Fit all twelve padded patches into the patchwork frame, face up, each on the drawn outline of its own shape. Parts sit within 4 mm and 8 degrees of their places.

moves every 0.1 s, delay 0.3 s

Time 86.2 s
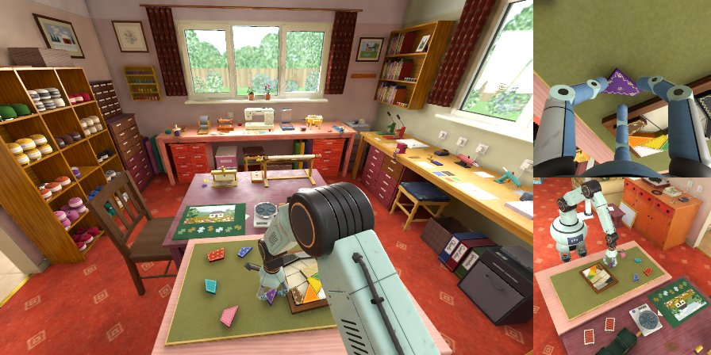C530 R507686364500600504573498568047t500469647i527516647m473516646e527553315 E494530

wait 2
Rt500505500i496497500m508495500
hold
Rt500505500i496497500m504498500
Rt500505500i496498500m503498500
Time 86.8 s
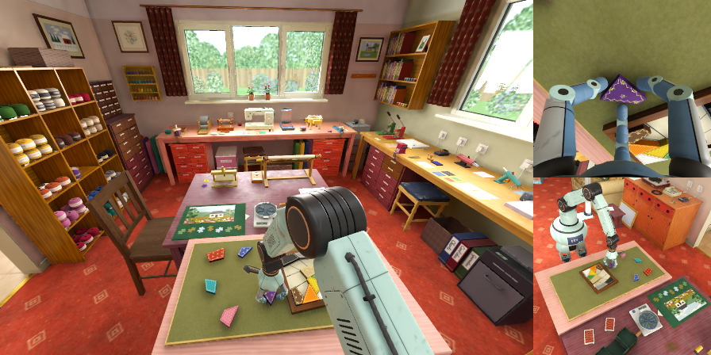C530 R506690363499600501573500568047t500469647i527516647m473516646e526556317 E494530

Rt500500499i496498500m500499500
Rt500502499i498499499m502498499
Rt500504499i496498498m505497498
Ri497498498
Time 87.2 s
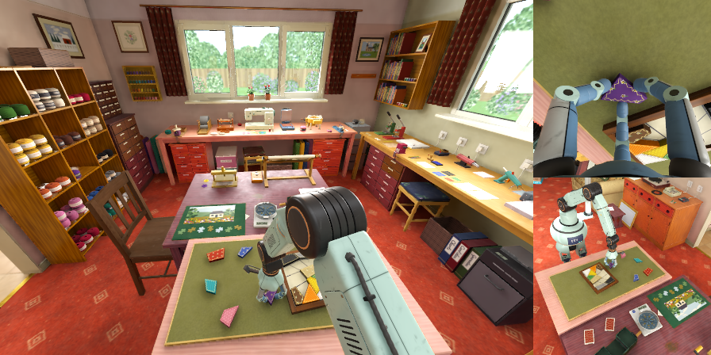C530 R506690363499600501573500568035t500474647i523513647m479513647e526556317 E494530

R500496500500499500500i497498499
R501488500501499500500
R508482501505499502500
R517480502509500504500
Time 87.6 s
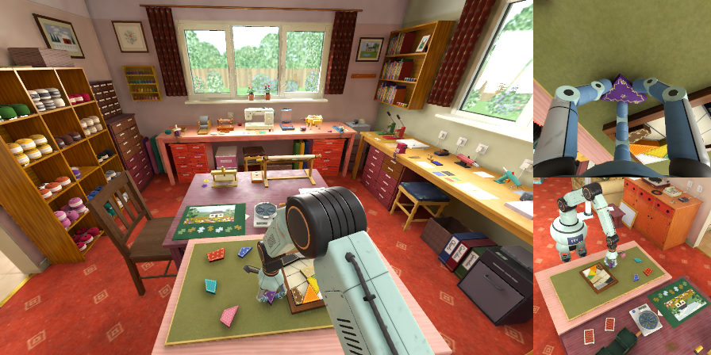C530 R506690363499600501573500568034t500475647i522513646m479512646e526556317 E494530

R528481504511501503500
R536483507510501502500
R541487509506501501500
R544491509499501498500
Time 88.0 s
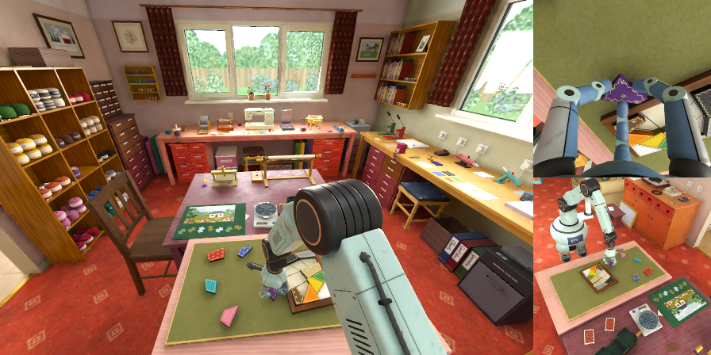C530 R509683364496600508572497569034t500475647i522513646m479512646e530549314 E494530

R540497509493501497500
R532504509489501497500
R520510506489500497500
R511513503492500498500
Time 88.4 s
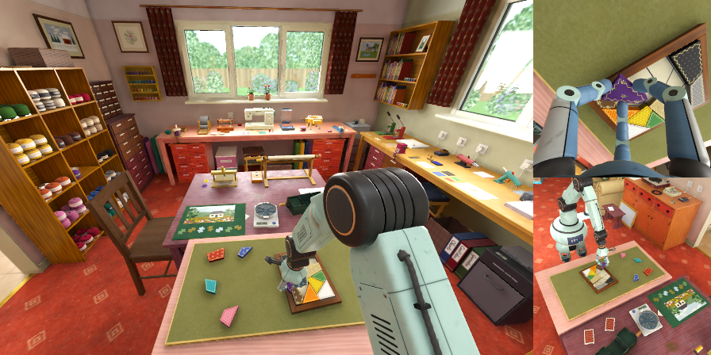C530 R527677368496599516573492568034t500475647i522513646m480512646e540543311 E494530

R505512501
R501508500499500499500
R500504500
hold
